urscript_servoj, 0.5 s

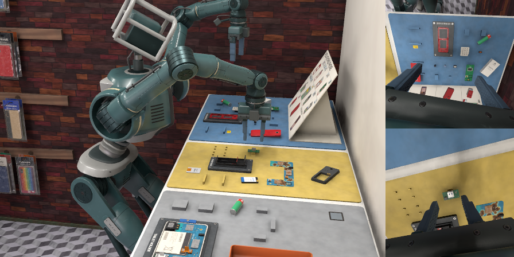R joints 132 1 -129 81 -39 69 -47, 466 7 62, 0 0 -100, 98 20 0, 47. L joints 11 136 16 101 142 -104 20, 299 353 269, 0 0 -100, 0 100 0, 110. Torso joints 243. Base. Camera 847 -1587 716, -33 87 -36, 93 36 0
servoj([2.2955, 0.0197, -2.2514, 1.4148, -0.6830, 1.2085, -0.8148]) # right
rq_move(146) # right
servoj([0.1970, 2.3752, 0.2843, 1.7660, 2.4792, -1.8066, 0.3493]) # left
rq_move(0) # left
set_torso([0.243])
set_base([0.000, 0.000, 0.0000])

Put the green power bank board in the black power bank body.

servoj([2.2044, 0.0350, -2.2406, 1.4344, -0.7786, 1.1602, -0.7688]) # right
rq_move(210) # right
servoj([0.1935, 2.3772, 0.2860, 1.7609, 2.4801, -1.8084, 0.3472]) # left
set_torso([0.242])
set_base([0.000, 0.000, 0.0001])
